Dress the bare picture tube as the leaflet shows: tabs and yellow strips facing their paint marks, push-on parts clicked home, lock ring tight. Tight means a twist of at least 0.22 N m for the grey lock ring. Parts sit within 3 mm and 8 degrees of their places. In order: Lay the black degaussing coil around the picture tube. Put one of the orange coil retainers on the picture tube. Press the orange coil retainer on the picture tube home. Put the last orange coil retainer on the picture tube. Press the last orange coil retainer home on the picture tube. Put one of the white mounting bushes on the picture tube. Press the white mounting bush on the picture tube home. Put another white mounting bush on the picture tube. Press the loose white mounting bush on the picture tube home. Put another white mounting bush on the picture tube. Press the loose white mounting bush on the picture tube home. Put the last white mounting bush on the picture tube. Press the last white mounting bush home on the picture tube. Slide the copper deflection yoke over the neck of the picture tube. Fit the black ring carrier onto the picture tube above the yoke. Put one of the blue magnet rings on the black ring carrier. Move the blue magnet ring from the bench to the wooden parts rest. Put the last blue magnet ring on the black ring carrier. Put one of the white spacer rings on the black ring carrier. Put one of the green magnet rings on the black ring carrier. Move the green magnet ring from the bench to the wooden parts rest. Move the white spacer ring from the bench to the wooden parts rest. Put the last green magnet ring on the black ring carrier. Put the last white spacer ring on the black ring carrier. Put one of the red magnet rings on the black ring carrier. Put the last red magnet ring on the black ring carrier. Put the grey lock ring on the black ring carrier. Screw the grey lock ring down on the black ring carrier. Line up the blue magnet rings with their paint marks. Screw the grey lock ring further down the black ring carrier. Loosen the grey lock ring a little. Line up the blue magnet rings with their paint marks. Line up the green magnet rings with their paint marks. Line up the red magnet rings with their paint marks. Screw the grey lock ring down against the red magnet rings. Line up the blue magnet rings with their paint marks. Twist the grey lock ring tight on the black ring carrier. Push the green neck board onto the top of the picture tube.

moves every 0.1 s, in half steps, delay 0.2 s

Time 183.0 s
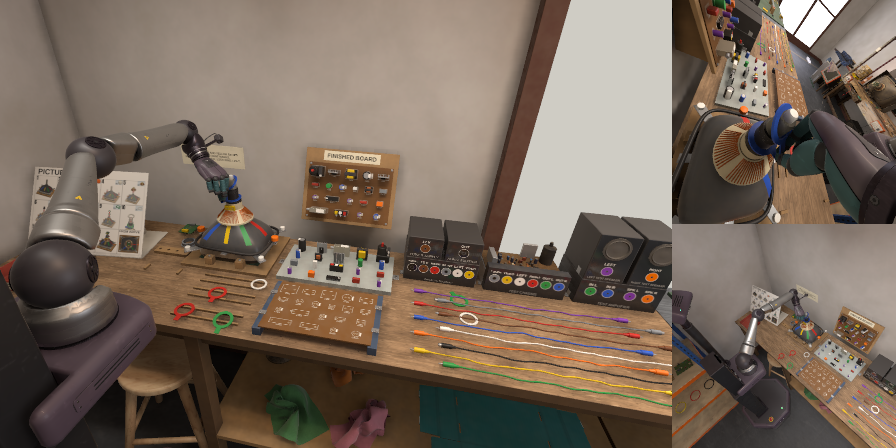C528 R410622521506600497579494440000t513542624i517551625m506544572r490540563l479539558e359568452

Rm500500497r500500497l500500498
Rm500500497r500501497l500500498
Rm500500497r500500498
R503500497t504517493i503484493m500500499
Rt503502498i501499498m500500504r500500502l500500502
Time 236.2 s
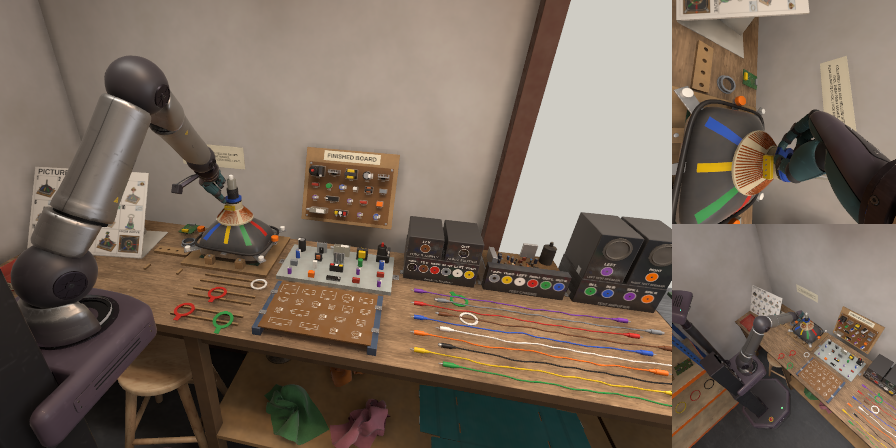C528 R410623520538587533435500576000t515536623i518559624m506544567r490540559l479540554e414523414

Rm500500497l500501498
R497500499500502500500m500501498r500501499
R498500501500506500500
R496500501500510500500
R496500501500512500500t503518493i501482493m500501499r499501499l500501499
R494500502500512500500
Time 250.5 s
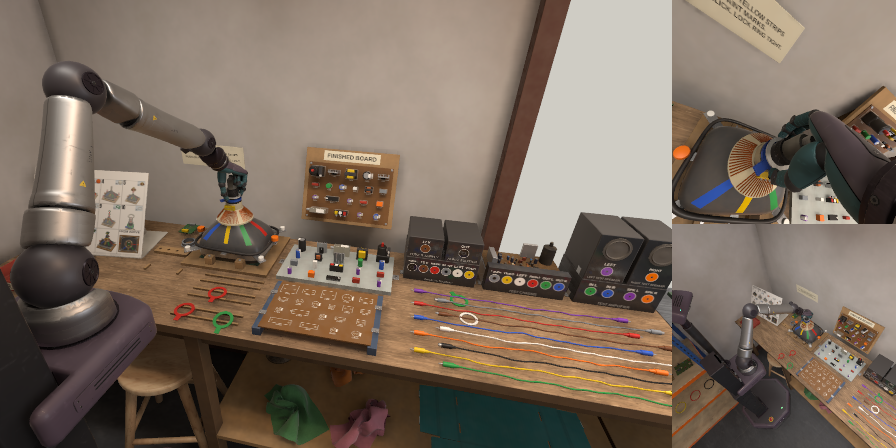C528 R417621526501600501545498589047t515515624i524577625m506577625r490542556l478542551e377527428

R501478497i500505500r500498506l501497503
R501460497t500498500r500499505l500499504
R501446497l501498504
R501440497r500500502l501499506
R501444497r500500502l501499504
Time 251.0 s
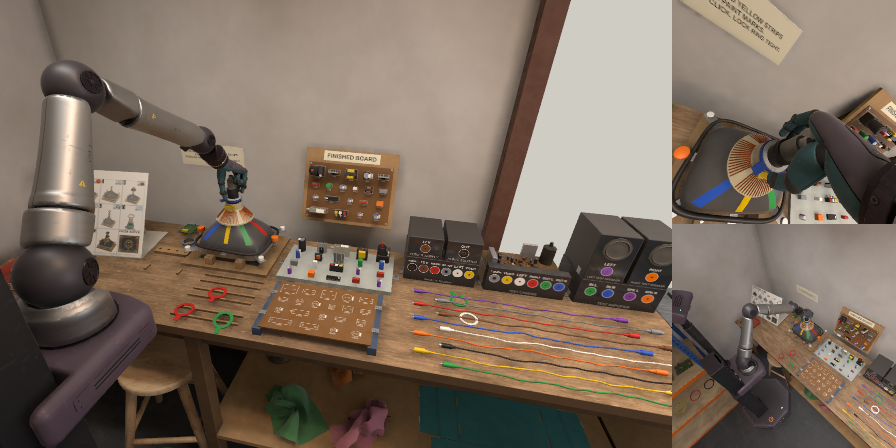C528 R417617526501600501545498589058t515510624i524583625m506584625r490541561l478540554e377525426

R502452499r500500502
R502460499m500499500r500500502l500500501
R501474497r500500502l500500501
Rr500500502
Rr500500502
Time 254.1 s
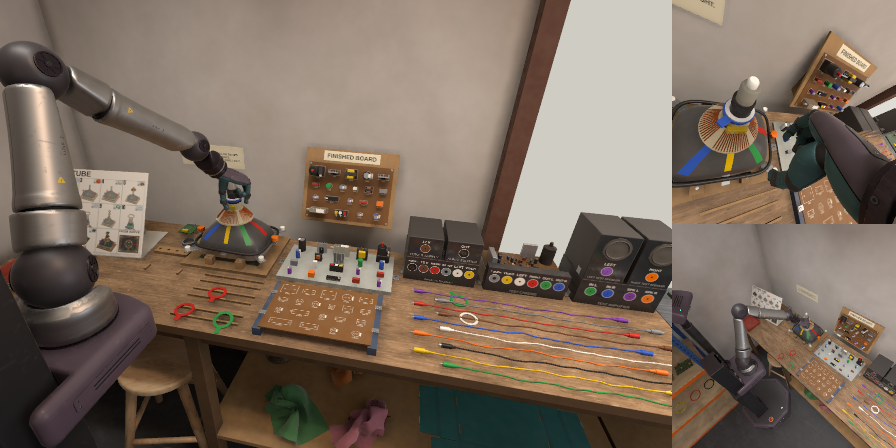C528 R427621496496600506576499565028t515518624i515578626m506544575r490541566l478539559e368519414

R507586347506556504500t500507500i500494500
R506586348506556504500t500503500i500495500
R504586349508556503500t500499500
R502586349508556503500t501504499i501493498m500500499r500500499
R499588348507556502500t500502500i500499500r500499500
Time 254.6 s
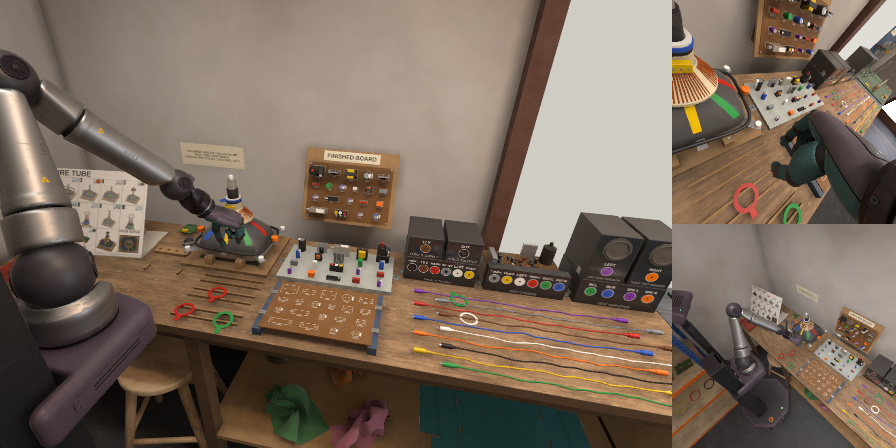C528 R428638466496599513595500531015t515525625i515567626m506544575r490541566l478539559e354523415

R496588351507556502500i500501500
R496584356506554500500r500500501
R496578367506550500500m500500501
R498566385506540500500
R498554406504530500500
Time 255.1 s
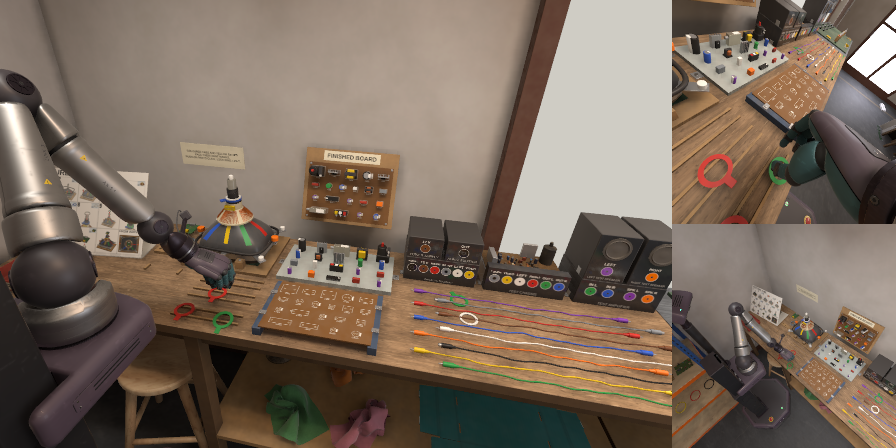C528 R427655438501598519600500494013t515527625i515566626m506544574r490540566l478539559e349533424

R500534438503518501500
R500518466
R501506485500504500500
hold
hold
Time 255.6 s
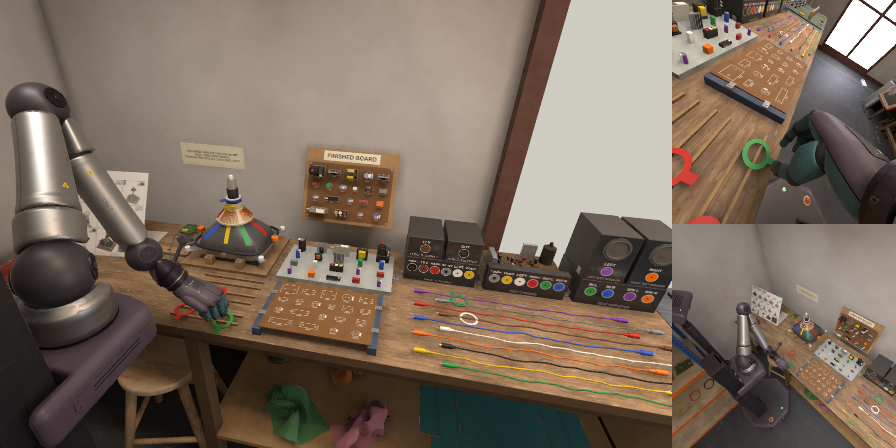C528 R426662426504598521598500480013t515527625i515566626m506544575r490540566l478539559e354537432

hold
hold
hold
R502500499
R502502499
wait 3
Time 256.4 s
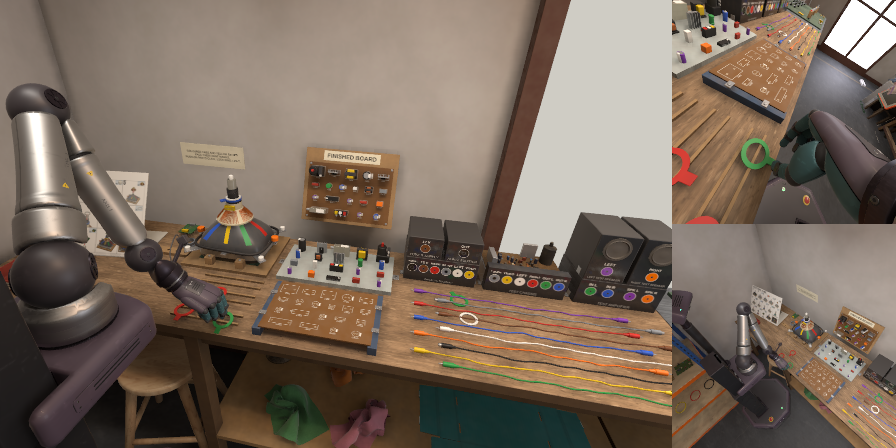C528 R426663426504598520598500480013t515527625i515566626m506544575r490540566l478539559e354538432

hold
Rt500496501i499506501
Rt500484502i499517502
Rt500475501i499529500
Rt500467498i500531497
Rt500475497i501522497
Ri501512498
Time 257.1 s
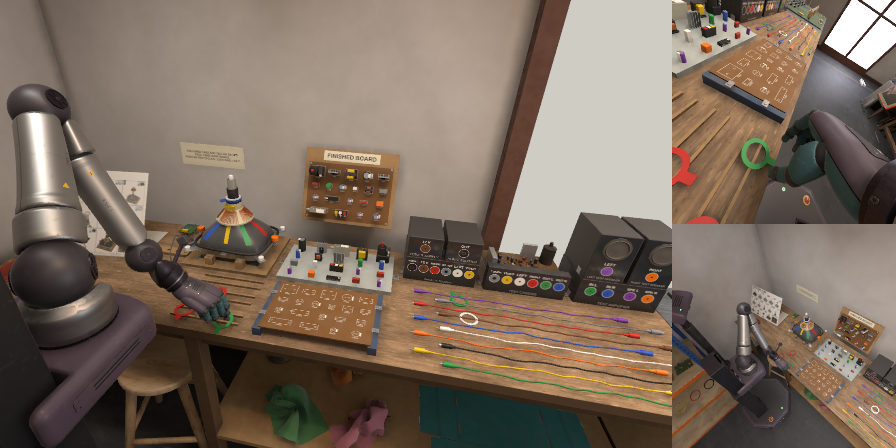C528 R426663426504598520598500480043t515508626i514589627m506544575r490540566l478539559e354538432

Rt500494498
hold
R502500499t500505501i500495502
R505500507498490501500t500515501i500488501
R508500516498478501500t500516499i500488501
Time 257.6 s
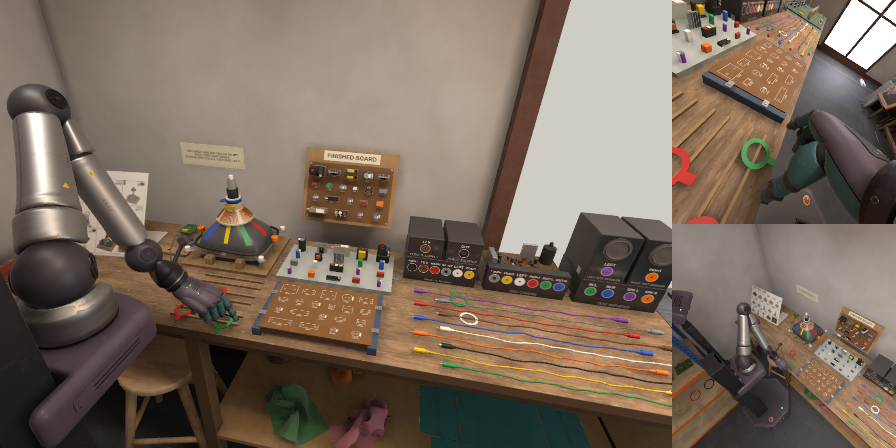C528 R426663426504598520598500480071t515488623i515604624m506544575r490540566l478539559e354538432

R514500525496460501500t500513495i500488496
R515500528494446500500t500510489i500489488
R518502530491432499500t501511485i501487483
R516502530491424499500t501511487i501490486
R515502527490418497500t501513492i501490493
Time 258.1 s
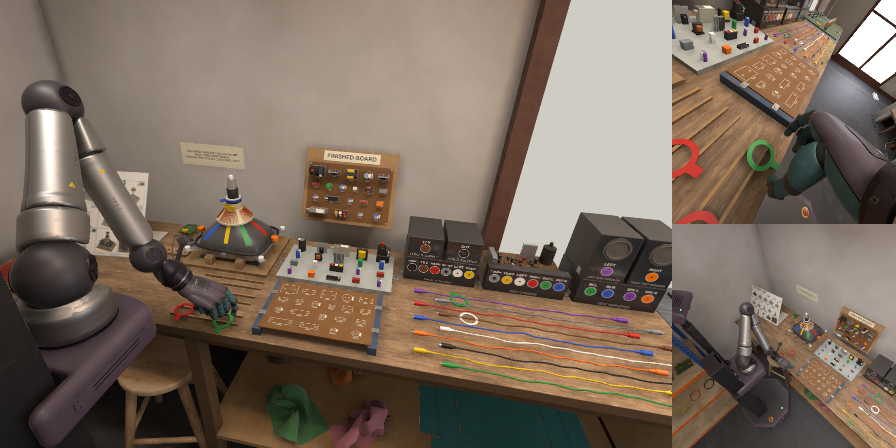C528 R428663430500598518600500502039t515510617i515583618m506544575r490540566l478539559e366535434

R511502524490416497500t501510497i501490498e585500514
R507502519492414495500t501505499i501495500e576506514
R505502513492414495500t500501500i500495500e570512514
R502504506493414492500t500499500i500497500e566516515
R501504502493414492500
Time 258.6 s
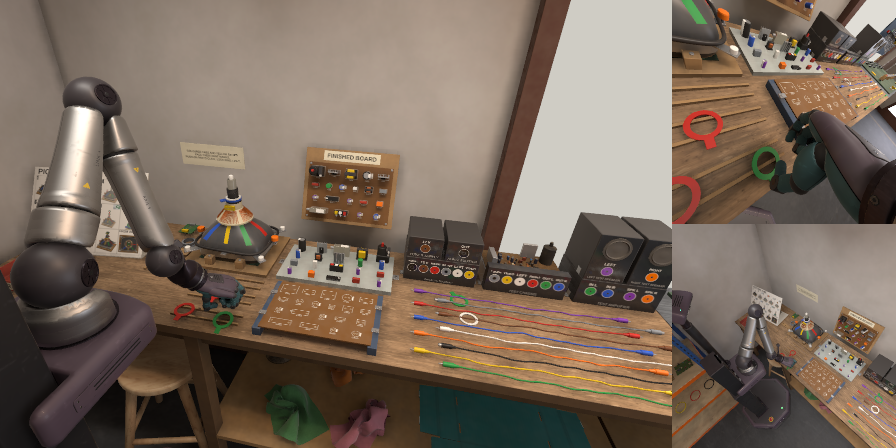C528 R431664435495600508584500555017t517524606i517569608m506544575r490540566l478539559e382535437

R497504497495416491500t500503500
R496504495496416491500t500504500i500499500
R494504490496416491500t500501499i500498499m500500499r500500499e546528519
R494504490498414490500t501503499i501495499m500500497r500500497l501501499e540530519
R492504486498414490500t501500500i500499500m500500499r500500499l501500500e535530519
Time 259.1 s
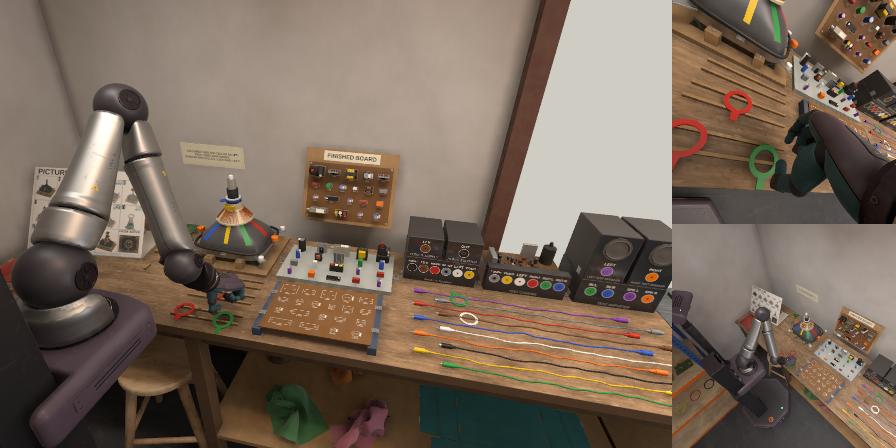C528 R431665435499600501539499592014t517526606i517567608m506544575r490540566l478539559e393539440

R492504484501414491500t500503499i500498499m500500499r500500499l500500499e534530517
R493504481503416490500t500501501i500502501m500500502r500500502l500500501e532530517
R493504481503416490500i500502501r500500501l500500501
R493504481505416490500
R492504479505416490500
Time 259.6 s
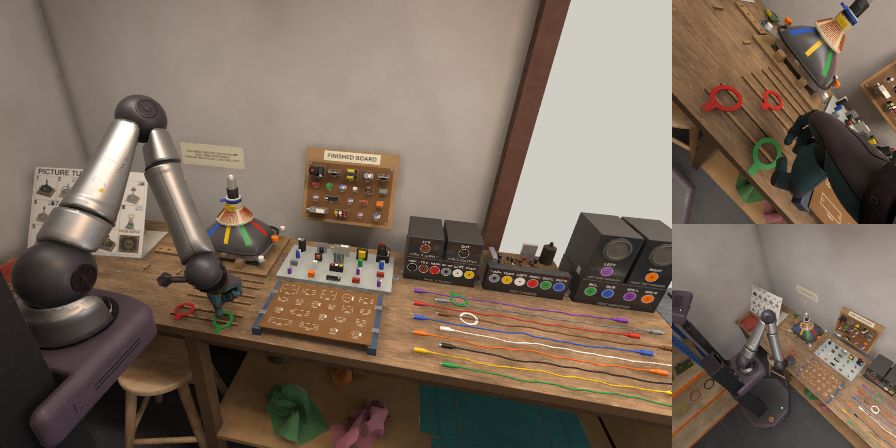C528 R429665433505600502481499598010t517528606i518565607m506543573r490540565l479539559e400544443

R492504479507416491500
R493502481508414493500
R495502481509414495500e506528517
R495502481509416495500
R495504482509420495500
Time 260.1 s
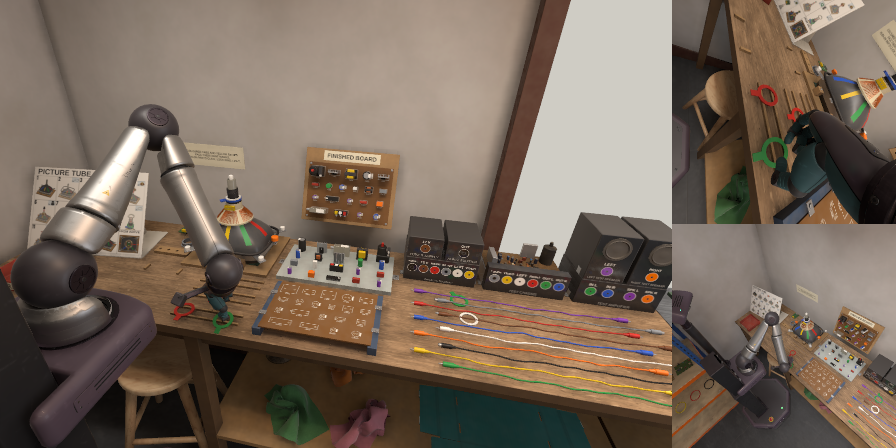C528 R428666430509599510430499571011t517528607i518566608m506544574r490540566l479539560e403549445

R496502484509428496500
R497502486507440497500
R498502490506454500500
R499502492504472499500
hold
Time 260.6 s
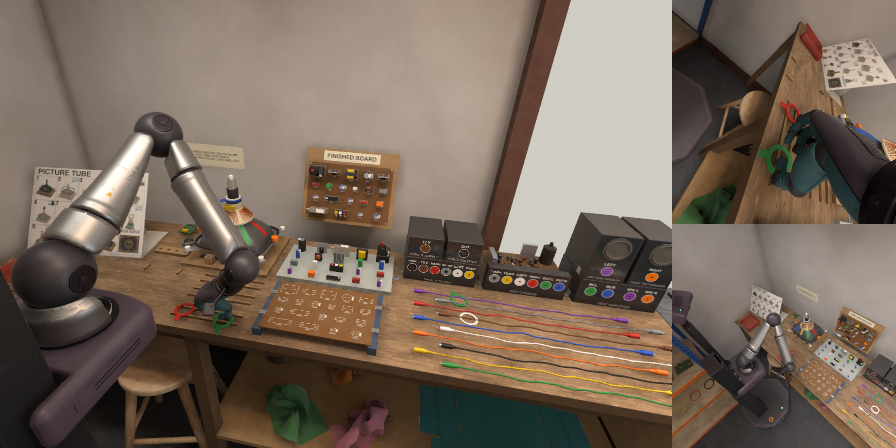C528 R427667427505598520404499528011t517528607i518566608m506544574r490540566l479539560e403553447

R499500498500494500500
R499498498
hold
hold
R499514498499500498500
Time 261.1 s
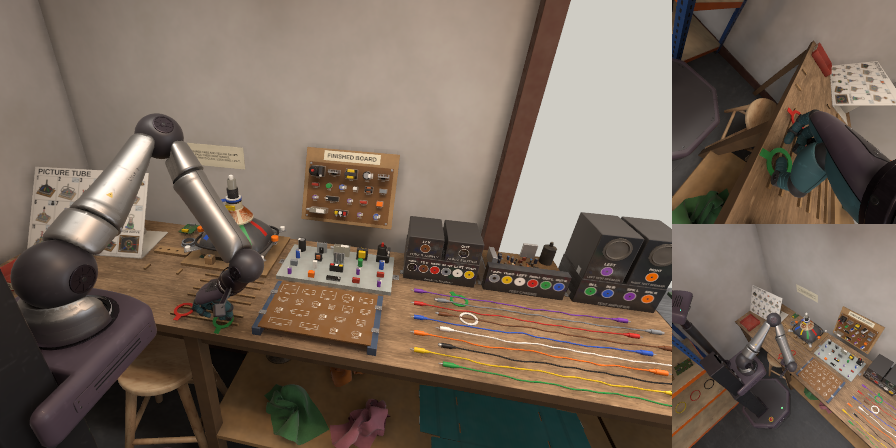C528 R427667427503598521402499519011t517528607i518566608m506544574r490540566l479539560e403553448

R501530497497500497500
R500542496495500498500
R501542497495500498500
R499538498
R499530498
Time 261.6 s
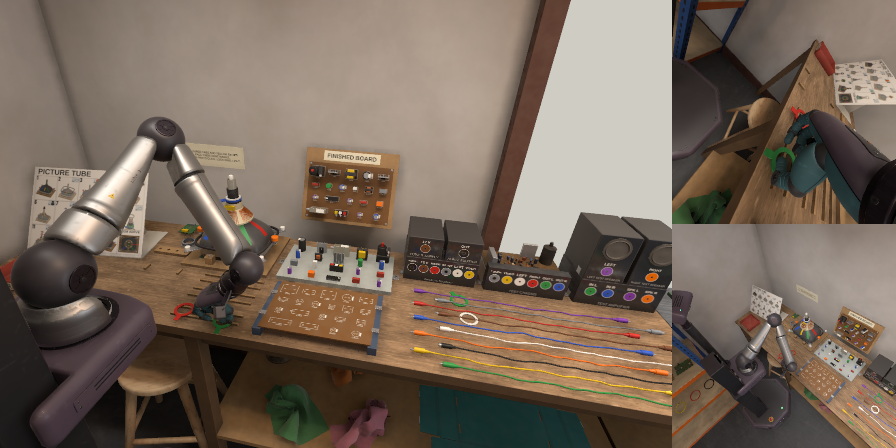C528 R427671427504598519402500519011t517528607i518566608m506544574r490540566l479539560e404557449

R499524498
R499516498t500505500i500495500
R501512497
R501508497i500495500
Ri501495500
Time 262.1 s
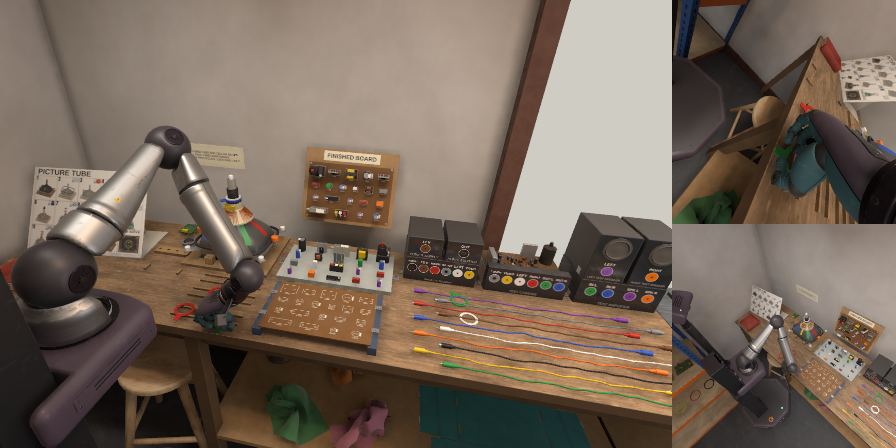C528 R427677427504598518402501519008t517530607i518564608m506544574r490540566l479539560e406561451

R499502498i501495500
Rt500501500i501495500
Rt500503500i500495500
Rt500503500i500495500
Rt500504499i500495499
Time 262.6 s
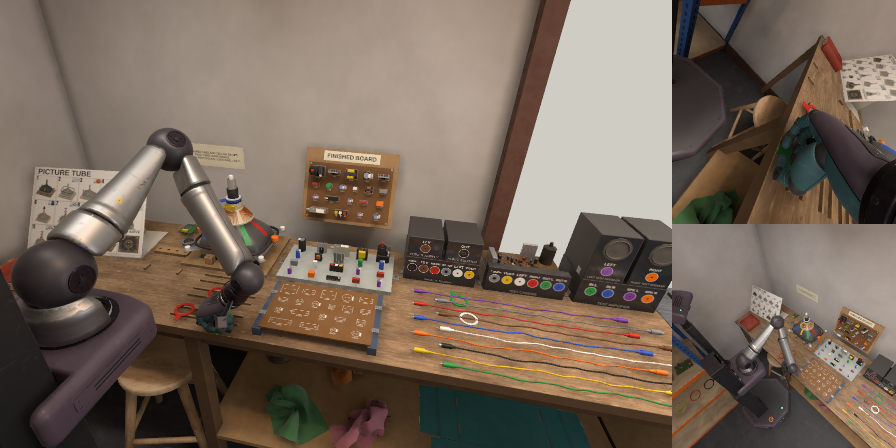C528 R427678426504598518402501519001t517534607i519557608m506544574r490540566l479539560e406561451

hold
Rt500503500
Rt500503500i500499500
Rt500504500
Rt500505500
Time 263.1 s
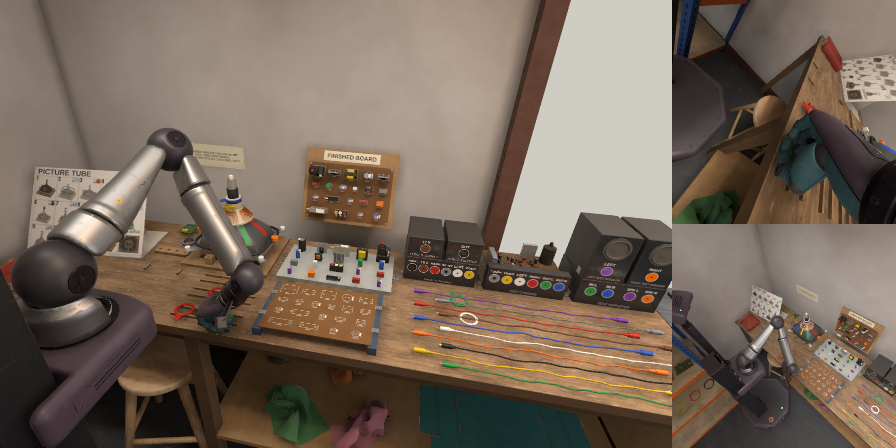C528 R427678426504598518402501519000t517539607i519552608m506543574r490540566l479539560e406561451

Rt501502498i501497498m500500499l500500499
Ri501496498m500500497r500500498l500500498
Rt501502498r500500497l501500497
Rt500502499m500500497r500500497
Rm500500497r500500497l500501498
R499500498t500501499i500499499m500500498r500500499
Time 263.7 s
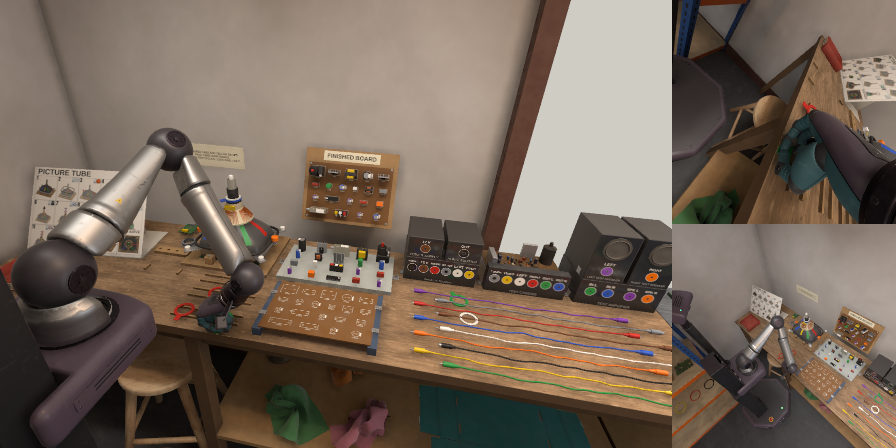C528 R427678426504598518402501519000t518540606i520551608m506544572r490540564l479539557e406561451

Rt500496500i499506500m500500501r500500501l500500501
Rt500490501i498513500m500499503r500500502
Rt500489501i498514500m500499504r500500502
R499494498m500500502r500500502l500500502
R499486498t500496500m500501502r500500502
R499476498e484486498
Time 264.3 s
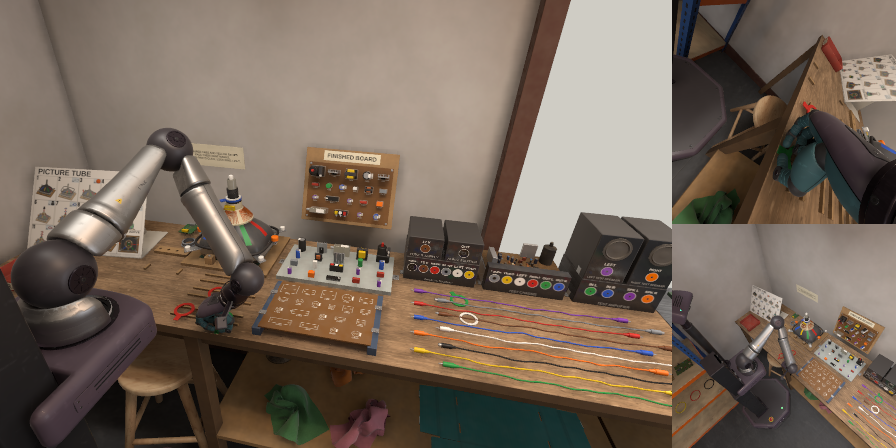C528 R427678426504598518402501519008t518530607i518564608m506543573r490540564l479539557e406561451

R499464498
R499458498
R499456498
R500460500
R500466500
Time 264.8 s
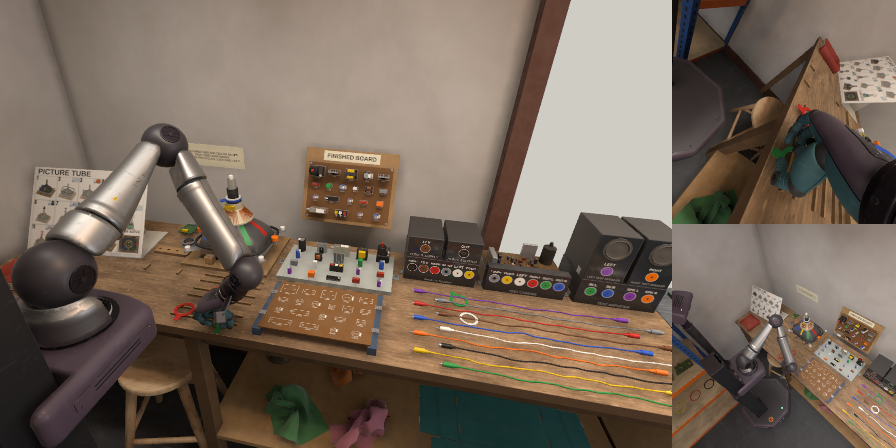C528 R426672426504598518402501519012t518528607i517566608m506544574r490540566l478539559e403557449

R499474498
R499484498
hold
hold
hold
